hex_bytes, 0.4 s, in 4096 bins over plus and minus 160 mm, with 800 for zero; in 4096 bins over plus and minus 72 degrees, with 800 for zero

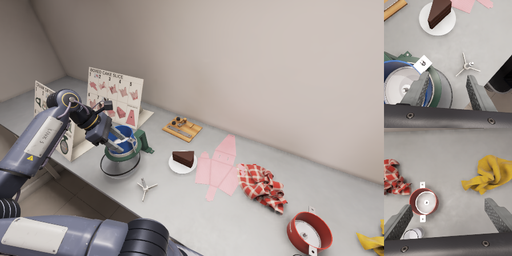R 495 366 121, 21 87 46, 91 0 -42, 110. L -269 483 451, 46 88 9, 18 1 -98, 56. Base. Head 35 42. Camera 723, 0 67 74, 100 0 0

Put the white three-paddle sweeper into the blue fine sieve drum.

7FF80480080080080001287FB14B167DA7DA8477CD800800800800800
